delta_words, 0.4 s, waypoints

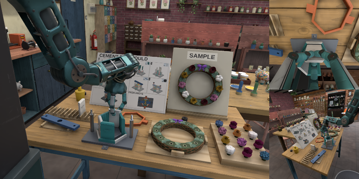R -73 418 782, -2 100 -7, 75 -3 -66, 7, tips 0 -8 149, 7 4 151, -17 10 152. Base. Camera 520, 1 37 93, 100 -4 0

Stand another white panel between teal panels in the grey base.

R down 9 away 1 tipaway 0 close 7t500506496i487493491m517490490
